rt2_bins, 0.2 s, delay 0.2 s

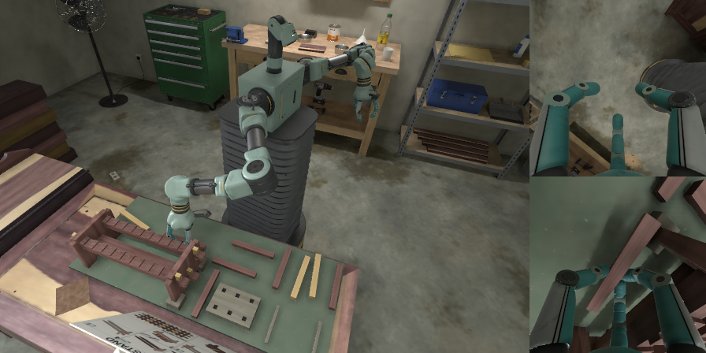R 37 -653 74, 4 -19 -98, 23 -95 19, 17, tips 0 -22 146, 10 9 143, -10 9 143. L 386 238 274, 26 -5 -97, -14 -99 2, 59, tips 0 37 146, 33 -19 147, -33 -19 147. Base. Camera 600 -1051 969, -37 64 -67, 85 52 3

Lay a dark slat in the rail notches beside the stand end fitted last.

0 115 124 154 125 131 106 252 128 128 128 128 128 128 128 128 128 128 128 128 128 128 128 148 128 128 128 128 128 128 128 128 128 128 128 128
